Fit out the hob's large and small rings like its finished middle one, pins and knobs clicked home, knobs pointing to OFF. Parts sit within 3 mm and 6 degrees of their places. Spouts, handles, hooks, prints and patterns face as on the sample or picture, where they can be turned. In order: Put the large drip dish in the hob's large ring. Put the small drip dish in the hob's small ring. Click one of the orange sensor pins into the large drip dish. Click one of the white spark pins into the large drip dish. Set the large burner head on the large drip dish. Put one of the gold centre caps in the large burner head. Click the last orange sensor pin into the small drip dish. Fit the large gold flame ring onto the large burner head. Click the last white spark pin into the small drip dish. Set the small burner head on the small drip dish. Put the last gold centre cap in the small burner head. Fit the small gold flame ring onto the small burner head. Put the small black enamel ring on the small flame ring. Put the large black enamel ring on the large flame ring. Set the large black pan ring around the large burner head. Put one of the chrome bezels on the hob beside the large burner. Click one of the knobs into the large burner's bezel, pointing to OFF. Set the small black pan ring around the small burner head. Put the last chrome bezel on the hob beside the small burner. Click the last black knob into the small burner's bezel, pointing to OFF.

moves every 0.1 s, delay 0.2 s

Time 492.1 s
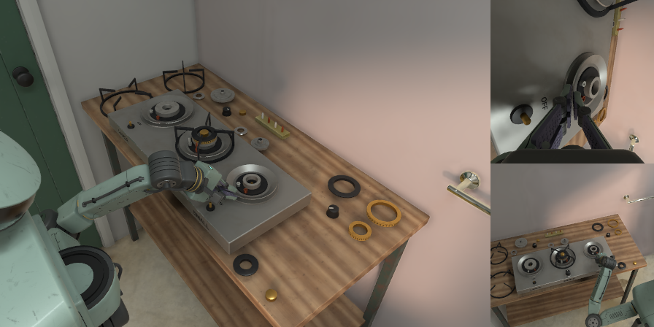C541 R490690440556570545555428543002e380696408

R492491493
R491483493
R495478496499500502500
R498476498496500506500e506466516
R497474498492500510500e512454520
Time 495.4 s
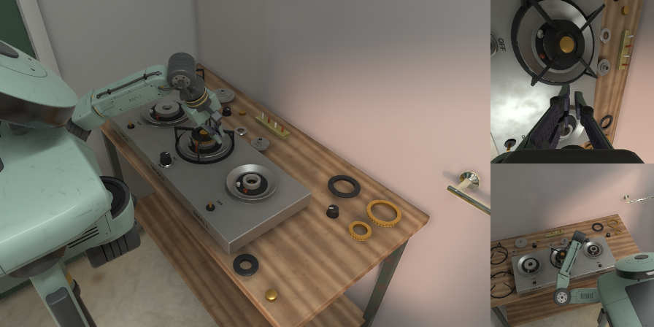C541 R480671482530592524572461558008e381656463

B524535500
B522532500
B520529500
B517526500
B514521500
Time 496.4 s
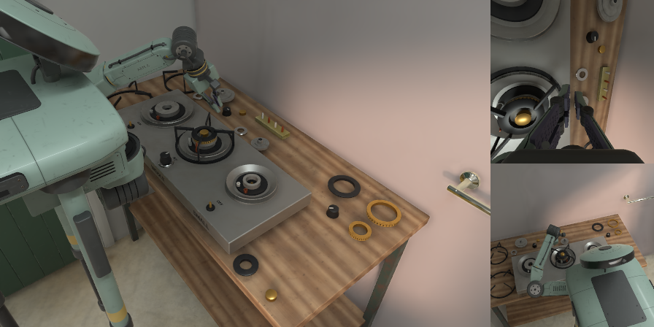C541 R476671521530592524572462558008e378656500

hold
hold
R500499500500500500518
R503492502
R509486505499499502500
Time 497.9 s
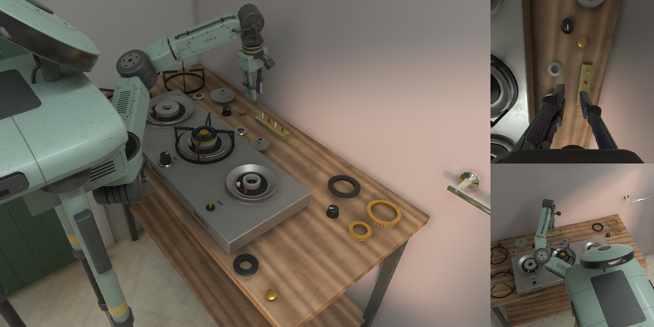C541 R510671541506600505571492570026e425639510

R509543507499499501500
R503537502
R500525500
R500513500501500500500e496503501
R500505500
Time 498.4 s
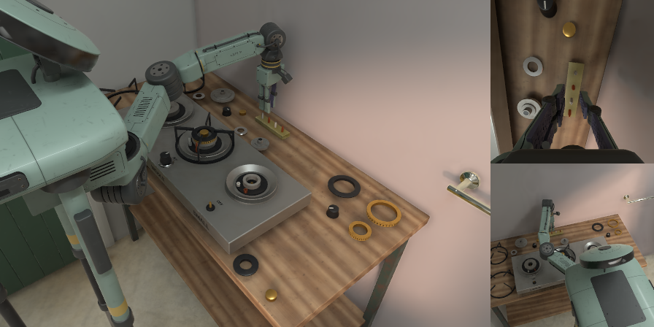C541 R520690547500600499569501572026e440648511

R500501500
hold
hold
hold
R500510501
R500519503
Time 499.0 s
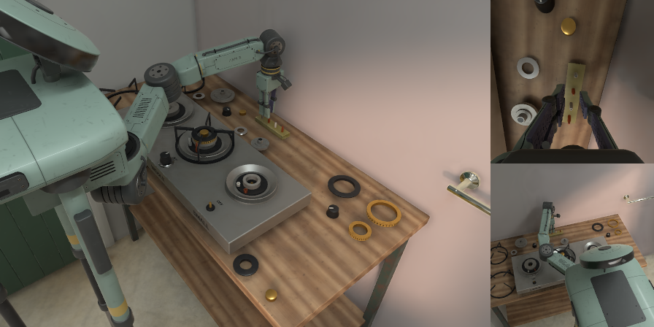C541 R520693547500600500569500572026e439649512

R500518503
R500511501
R500505499
R500502500
hold
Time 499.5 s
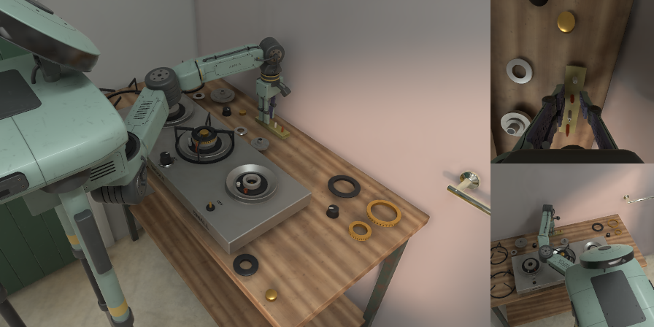C541 R520700548500600500569500572026e438653512

R500500500500500500491
hold
R500500500
hold
R500500500500500500483
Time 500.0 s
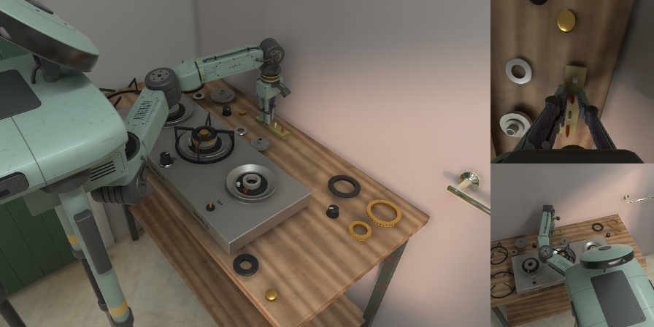C541 R520701548500600500569500572017e438653512

hold
hold
hold
hold
hold
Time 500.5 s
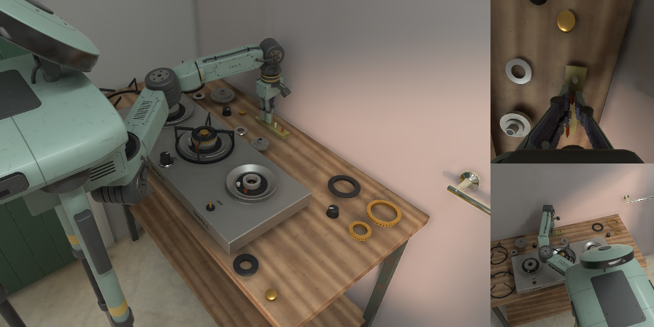C541 R520701548500600500569500572007e438653512

hold
hold
hold
R500497500
R500494500
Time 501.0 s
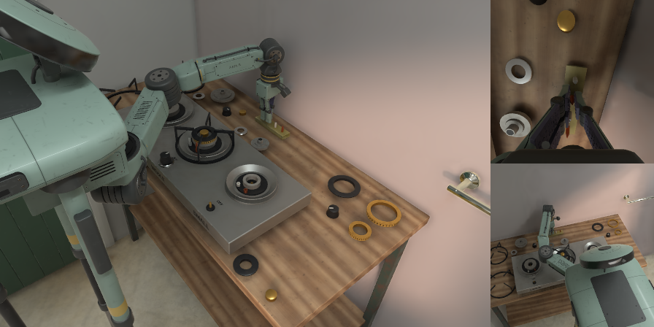C541 R520701548500600500569500572006e438653512

R500495500
R500498500
hold
hold
R500493500
R498486500
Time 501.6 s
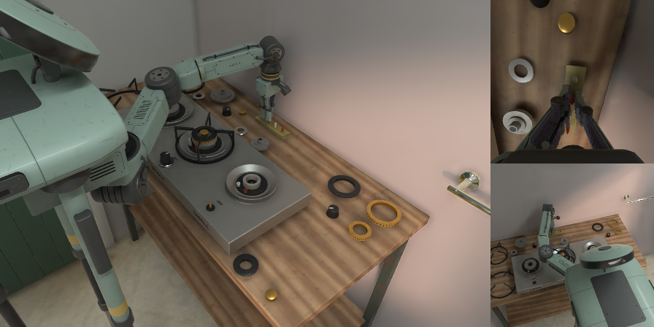C541 R520699548500600500569500572006e438652512

R490486498
R480489497e478491501
R465489495
R452488493
R446489492
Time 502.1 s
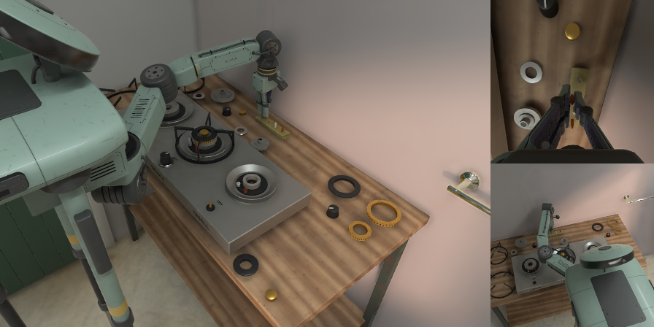C541 R516694547500600500569500572006e434649512

R446489492e448493494
R445489492e447480487
R445488492e449481484
R445488492e451491483
R445489492e453497482
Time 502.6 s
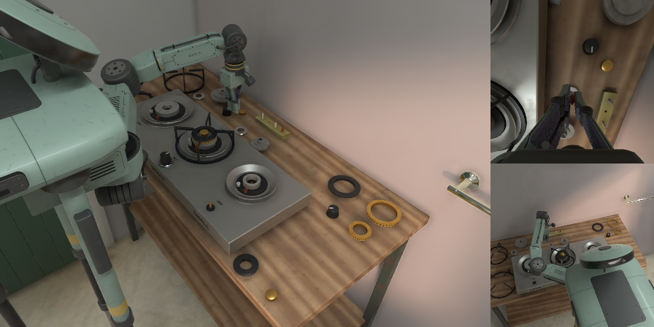C541 R488687543500600501569499572006e405644510

R445489491e454499479
R444489491e457499477
R444489492e458491471
R445488492e460485466
R446488492e464491467
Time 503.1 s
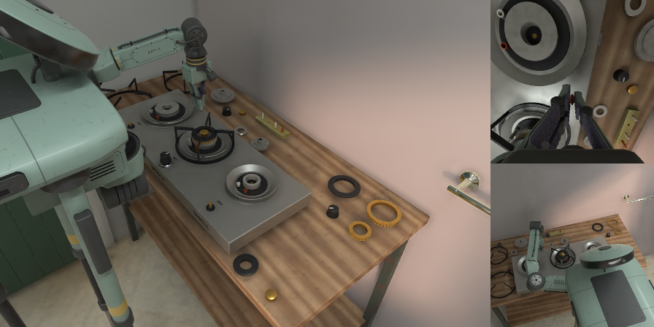C541 R458681538500600501569499572006e379642498

R447491492e467499469
R454497493
R464503495
R480508498e488502487
R493509500e496495493
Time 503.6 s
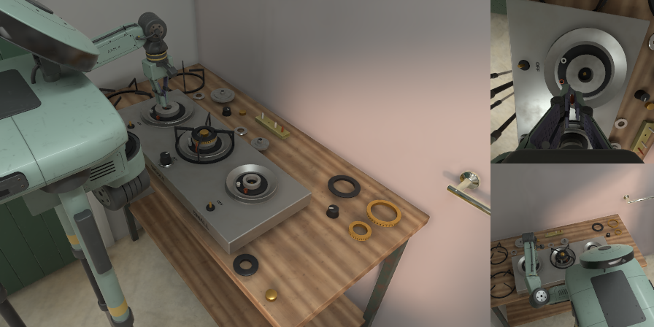C541 R429676533500600500569499572006e359639481

R500506500e500492496
Re501491496
hold
hold
hold
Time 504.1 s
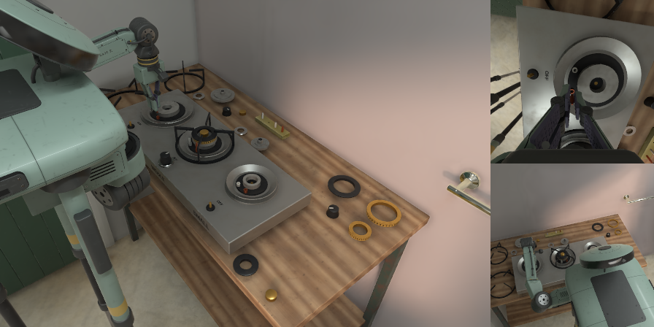C541 R424680533500600500569500572006e356637476

R500507500
R499513499
R499514499
R500512500
R500511500
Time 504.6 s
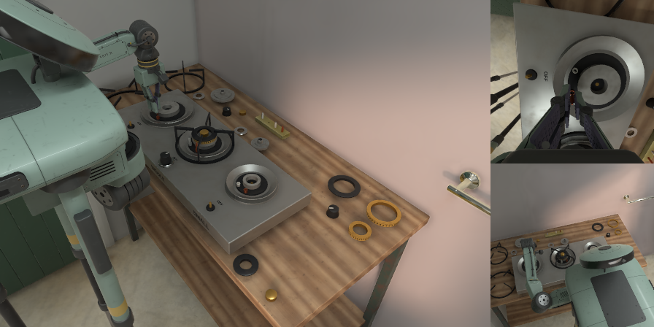C541 R424682532500600500569500572006e356639476

R500512500
R500509500
hold
hold
R500504500
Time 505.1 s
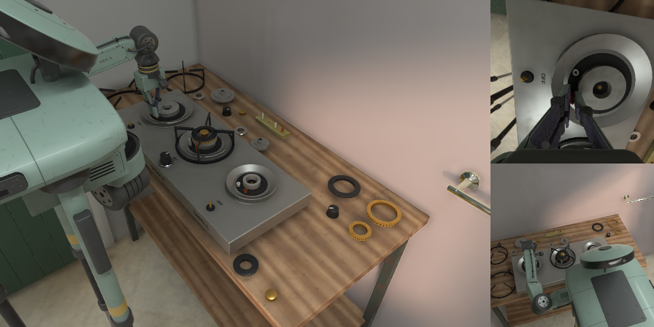C541 R424686532500600500569499572006e355641476

R500500500e501496499
R500499500
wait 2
R500499500500500500510
R500498500500500500509
hold
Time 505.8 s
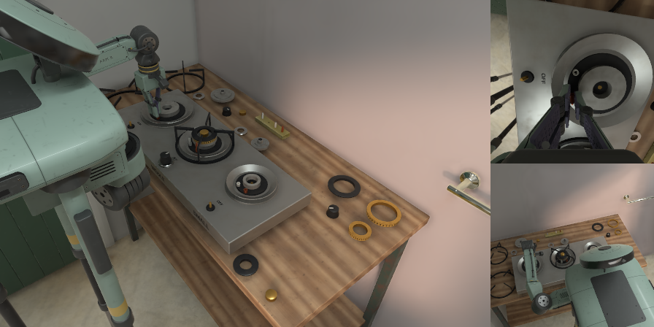C541 R424686532500600500569500572006e355640476

R500500500
R500495500
R500484500
R506473501500502500500
R518466504500506500500
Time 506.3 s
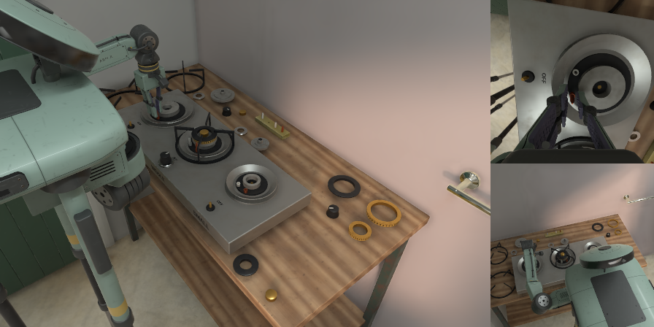C541 R424684532500600500569500572016e355639476

R532473507500510500510e525484520
R544490511500514500500e532490528
R551503513500517500500e536498533
R552508513500517500500e537503532
R553509512500517500500e540504531
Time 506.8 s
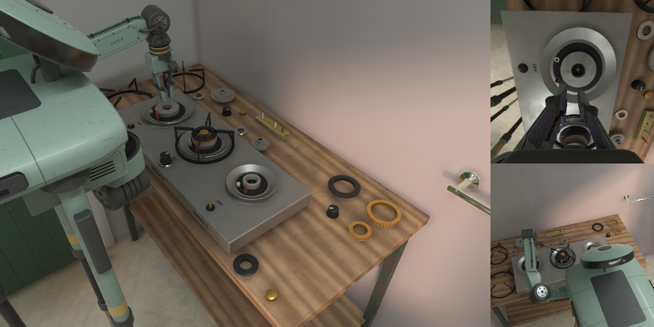C541 R437672535500600500579500561021e366633484

R552510512501517500500e541505528
R553510512501517499500e543507526
R552510513501517499500e544507522
R552510513501517500500e546507519
R553510513501518500500e549508517
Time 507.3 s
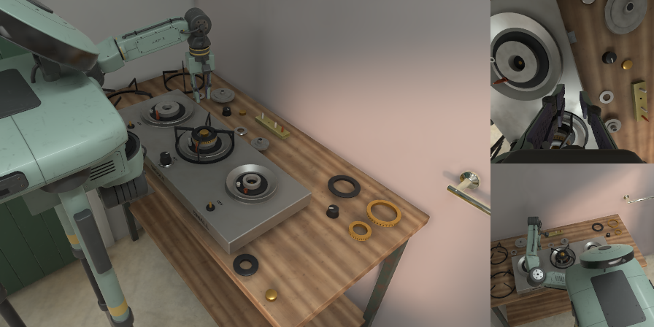C541 R466676543500600499595501533026e389635501

R553510512500517499500e549508514
R553510512500517499500e551507510
R553511513501517499500
R553512513501517499500
R544516511501515499500
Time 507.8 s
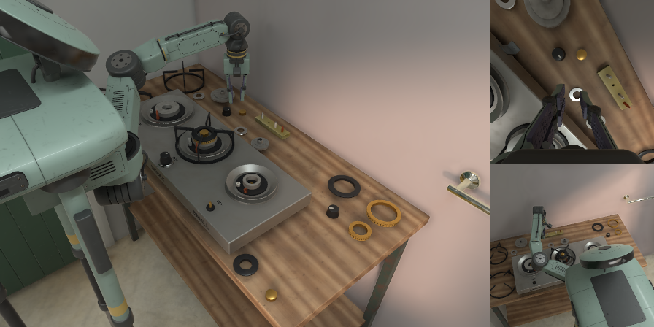C541 R495681549499600499600501500026e417639510

R531522508501511499500
R517522506502506500500
R506516503
R501509501e499501501
R500504500500500499500
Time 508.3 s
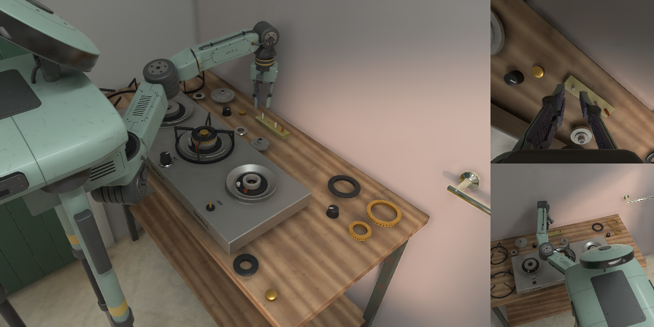C541 R516691554499600499597500477026e439646511

R500501500
hold
hold
hold
R500510501
R500519502
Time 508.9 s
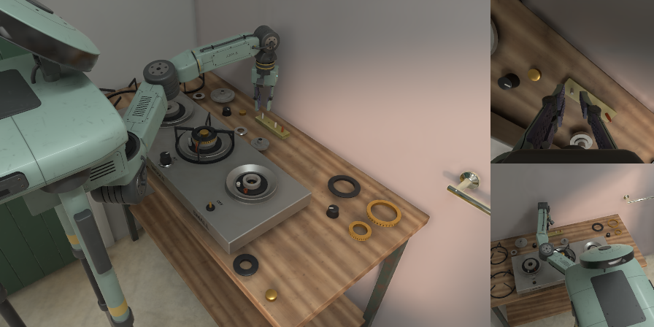C541 R516693555500600500597500476026e438646511

R500519502
R500511501
R499505500
hold
R500500500
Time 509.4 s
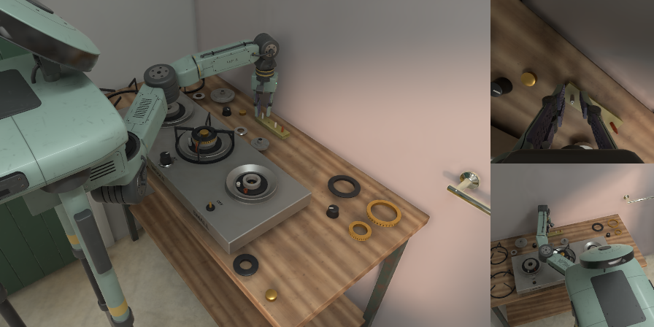C541 R516700555500600500597500476026e437650512

R501500500500500500491
hold
hold
hold
R500500500500500500483
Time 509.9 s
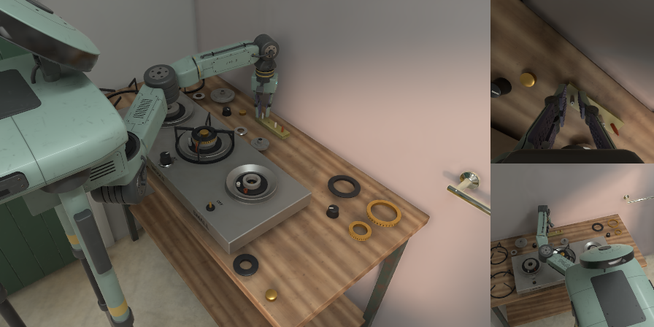C541 R516701555500600500597500476017e437651512

hold
hold
hold
hold
hold
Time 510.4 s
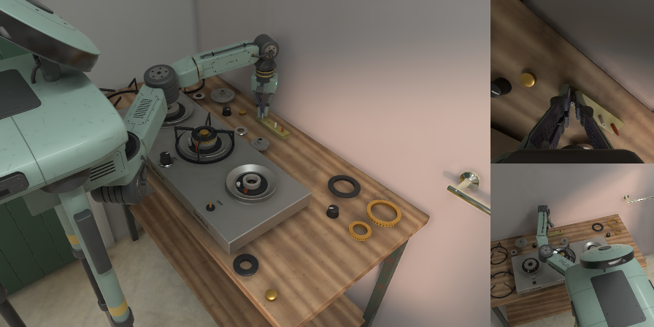C541 R516701555500600500597500476007e437651512

hold
hold
R499499500
R499493500
R499487500
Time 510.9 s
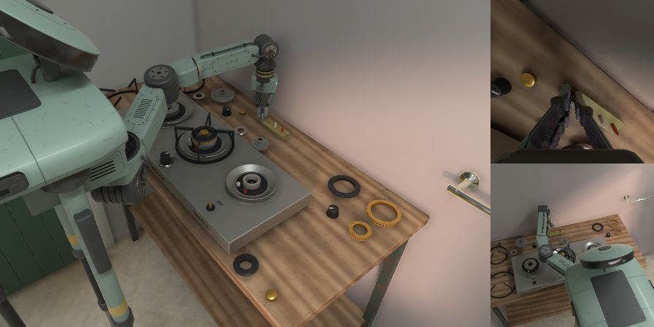C541 R516701555500600500597500476006e437651512

R493486499
R485488498e485490500
R471488496e470489501
R458487495e456491500
R450487494e449493498
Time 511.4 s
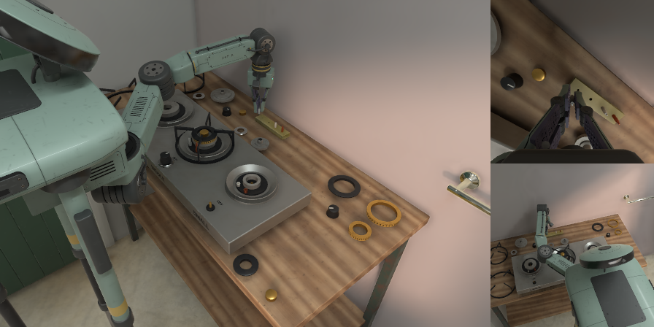C541 R513695555500600500597500476006e434648512

R449486494e453493496
R449485493e453492492
R449486493
R449486493
R450487494
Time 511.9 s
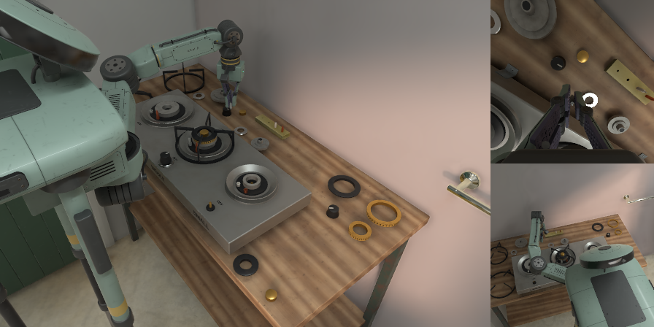C541 R484687551500600501597500476006e408643510

R449487494e460494483
R448487494e460493480
R450489493e463497480
R449491493e464500479
R448492494e464500476
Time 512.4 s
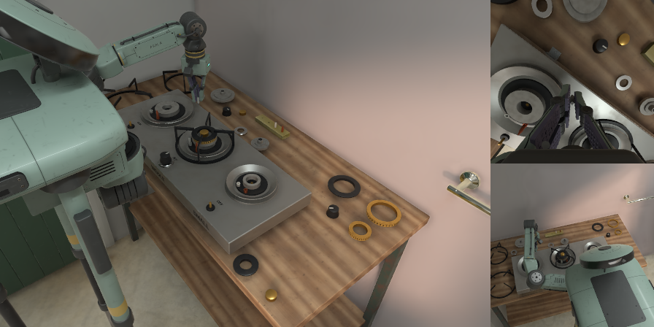C541 R457680547501600501597500476006e385640501

R449492494e467492472
R448493493e469487468
R451495493e472493470
R460502495e478502478
R472508497
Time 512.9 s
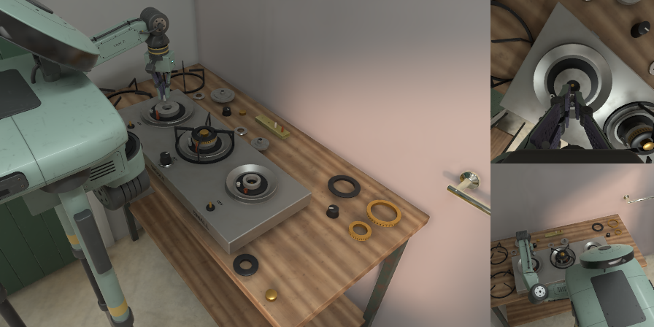C541 R428676543500600500597500476006e365638486

R487510499
R496508500
R500505500
hold
hold
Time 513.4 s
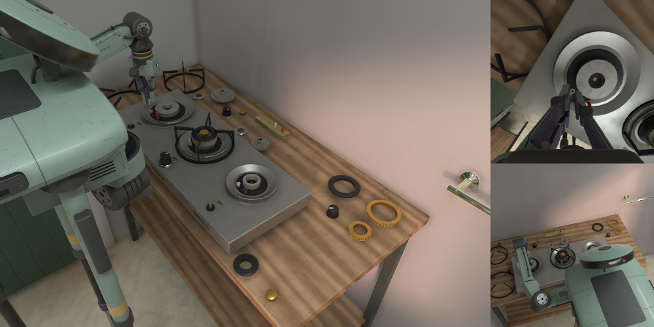C541 R418679542500600500597500476006e358640479

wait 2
R500506500
R500512500
R500514500
R500513500
R500512500
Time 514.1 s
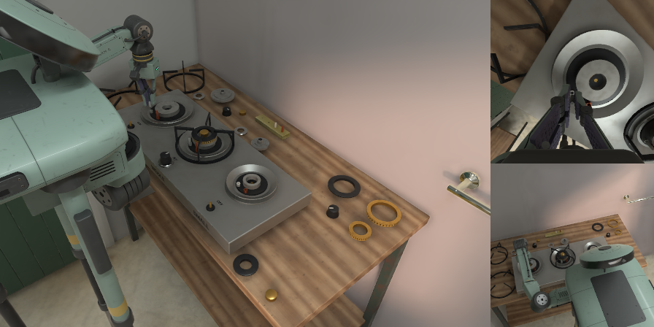C541 R418682542500600500597500476006e357642479

R500513500e498503499
R500511500
hold
hold
R500504500
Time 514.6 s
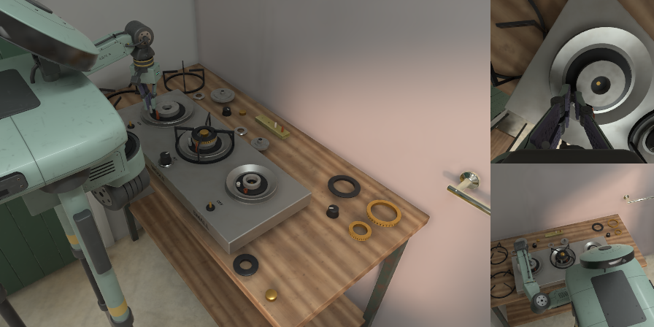C541 R418686542500600500597500476006e356643479

R500500500
R500499500
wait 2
R500498500500500500510
R500498500500500500509
hold
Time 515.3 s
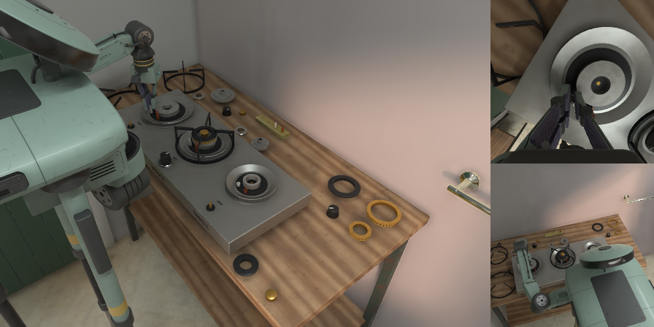C541 R418686542500600500597500476006e356643479

hold
R500495500
R500486500
R505477504
R514474512501501500500e517484512
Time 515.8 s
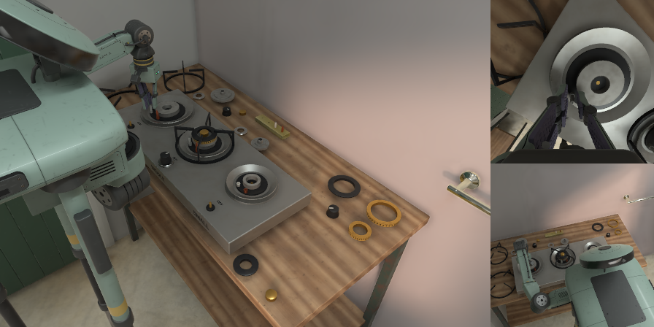C541 R418684542500600500597500476016e357643479

R526480521501502500519e525486520
R534494528502502500500e531494527
R539503532502502500500e534500529
R539508533502502499500e534503528
R539509533503503499500e535504526
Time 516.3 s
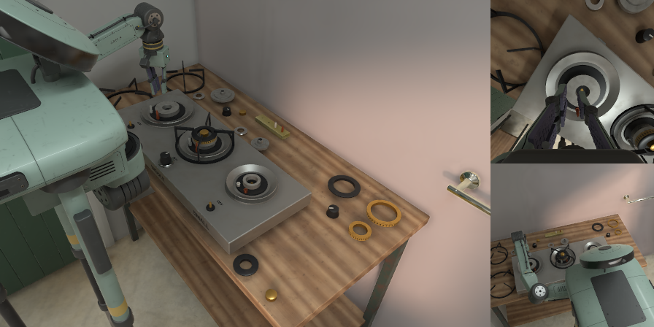C541 R428674551500600501597500474021e367637488

R539510532503503499500e537504524
R539510532503502499500
R539510533503502499500
R538510533503503500500
R539511533503503500500e548506516
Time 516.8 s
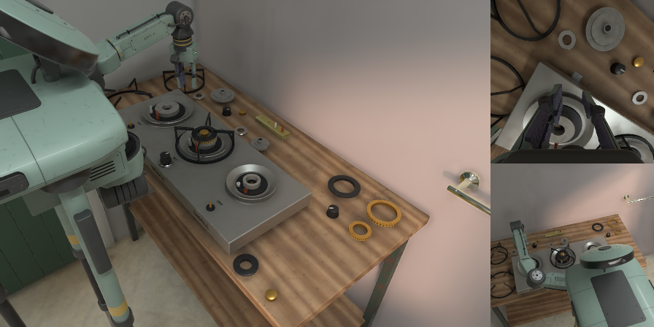C541 R450679569502600504595500470035e388639502

R539512532503502499500e549505513
R538511532503502499500e553508510
R532515528503502499500e547510507
R522520519
R510519510
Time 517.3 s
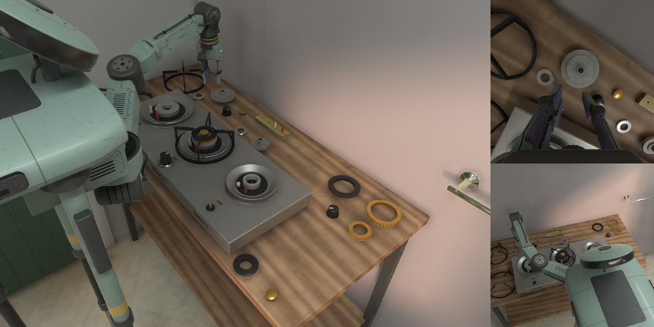C541 R471684586503600507594500465035e416643511

R503513504
R501507501
hold
hold
hold
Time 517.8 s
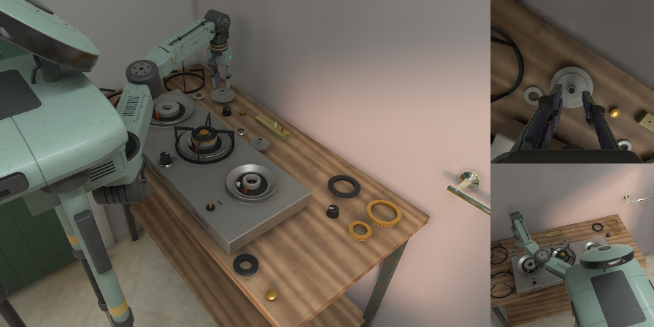C541 R477692591504600509593500464035e425647512

R500510501
R500519502
R500519501
R500512500
R499505500
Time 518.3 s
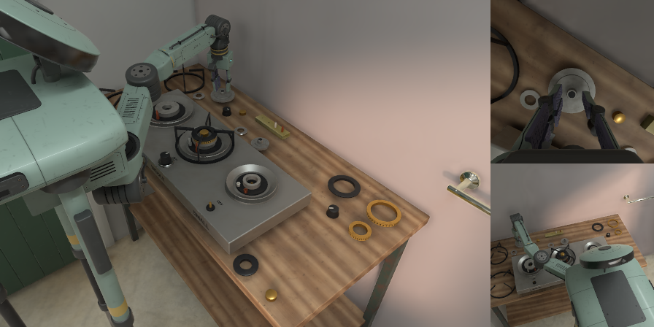C541 R477696592504599509593500464035e424650513

R500501500501501500500
R500500500
R500500500500500500493
hold
hold
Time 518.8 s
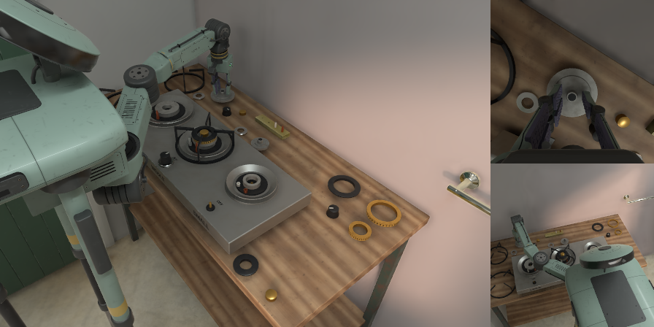C541 R477699592504599510593500464035e422651513

hold
R500500500500500500480
hold
hold
hold
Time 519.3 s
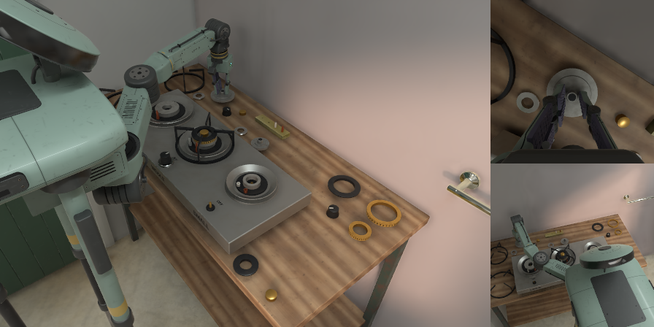C541 R477699592504599510593500464021e423651513

hold
hold
hold
hold
R500499500
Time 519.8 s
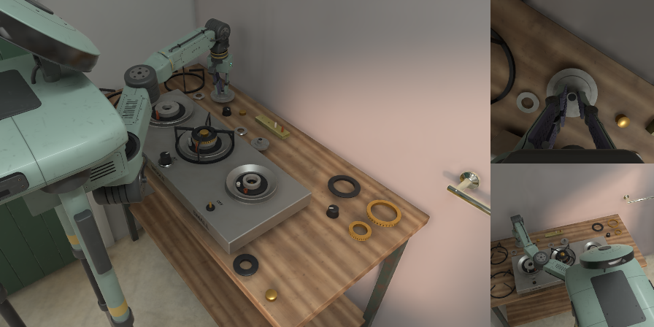C541 R477699592504599510593500464018e423651513

R499491499
R495482495
R486476485e475484496
R476474475e457482492
R469474469e450484489
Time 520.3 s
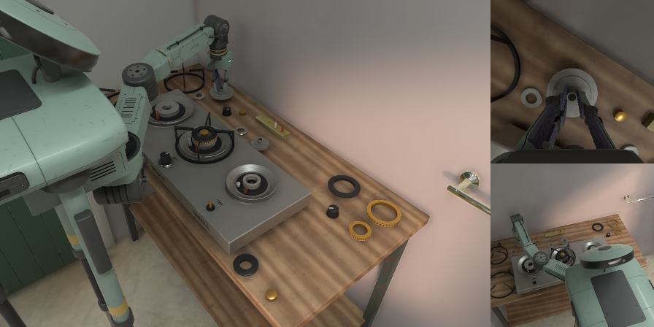C541 R476696591504599510593500464018e421650513

R468476467e452486486
R468477466e456485484
R468478466
R467480466
R467482465e461491478
